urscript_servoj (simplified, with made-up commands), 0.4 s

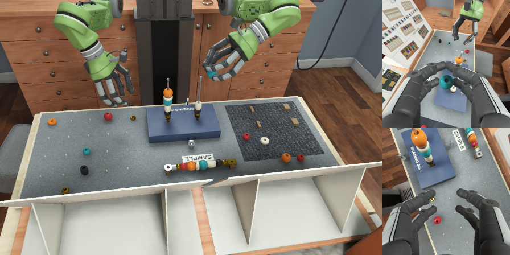R joints 13 -18 85 45 77 -136 67, 521 -188 160, 14 41 -90, 94 -34 0, 39, tips 18 -27 147, 18 28 147, -18 27 147, -18 -27 146. L joints 10 -14 85 42 101 -127 66, 546 69 263, 18 -80 -58, -98 -21 0, 0, tips 18 6 146, 18 -7 146, -18 -20 147, -18 20 147. Torso joints 795. Base. Camera 1249 -132 757, -69 16 -71, 16 99 6
right: servoj([0.2240, -0.3226, 1.4918, 0.7800, 1.3471, -2.3654, 1.1653])
right: rq_move(177)
right: set_thumb([0.018, -0.027, 0.147])
right: set_index([0.018, 0.028, 0.147])
right: set_middle([-0.018, 0.027, 0.147])
right: set_ring([-0.018, -0.027, 0.146])
left: servoj([0.1724, -0.2407, 1.4872, 0.7407, 1.7703, -2.2115, 1.1459])
left: rq_move(255)
left: set_thumb([0.018, 0.006, 0.146])
left: set_index([0.018, -0.007, 0.146])
left: set_middle([-0.018, -0.020, 0.147])
left: set_ring([-0.018, 0.020, 0.147])
set_torso([0.795])
set_base([0.000, 0.000, 0.0000])

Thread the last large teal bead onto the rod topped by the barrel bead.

right: servoj([0.2165, -0.3245, 1.5038, 0.7720, 1.3330, -2.3615, 1.1648])
right: set_ring([-0.018, -0.027, 0.147])
left: servoj([0.0764, -0.3330, 1.5022, 0.8327, 1.7254, -2.1554, 1.1613])
left: set_thumb([0.018, 0.003, 0.145])
left: set_index([0.018, -0.003, 0.144])
left: set_middle([-0.018, -0.015, 0.145])
left: set_ring([-0.018, 0.016, 0.146])
set_base([0.000, 0.000, -0.0001])
